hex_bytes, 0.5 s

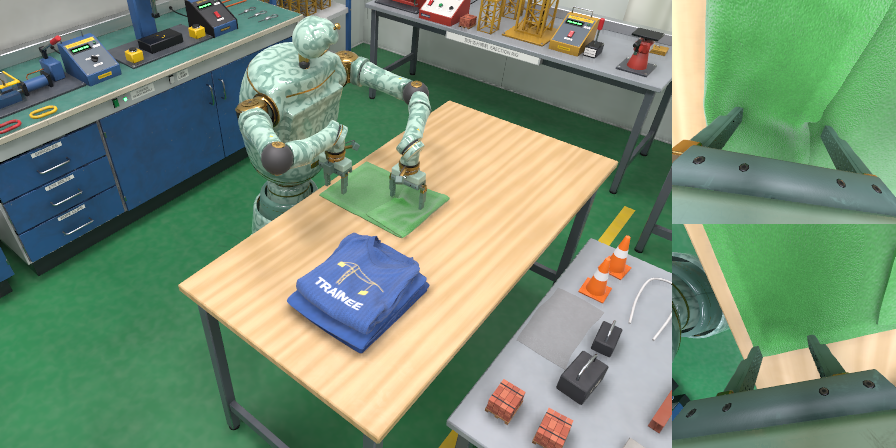R -12 1180 1595, 1 100 0, 76 -1 -65, 64. L 235 1211 1559, 2 100 -2, -76 2 65, 110. Base. Camera 2033, -1 65 76, 100 1 0

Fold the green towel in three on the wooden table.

8008008008008008006B67529896257BD80F8031CF800800800
